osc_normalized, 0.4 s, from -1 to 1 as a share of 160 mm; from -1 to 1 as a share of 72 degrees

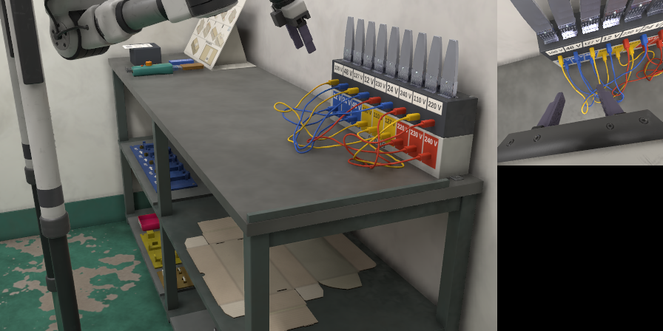R 780 -38 233, 43 -3 -90, -8 -100 0, 60. Base. Camera 22 -1338 489, 39 85 -36, 91 -42 -1

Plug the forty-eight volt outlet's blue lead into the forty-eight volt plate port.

done
